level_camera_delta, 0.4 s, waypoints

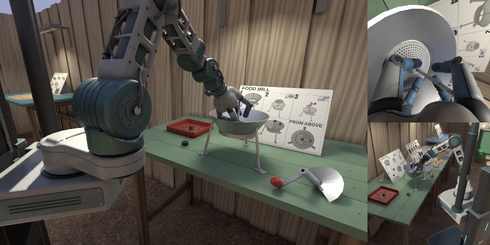R 229 203 744, 60 72 35, 80 -49 -35, 38, tips 0 -35 156, 22 0 152, 0 22 152, -34 0 156. Base. Camera 373, 0 29 96, 100 1 0

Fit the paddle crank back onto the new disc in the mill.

R483411483505509502514t500499501i513500505m500513505r498500501 B500500500
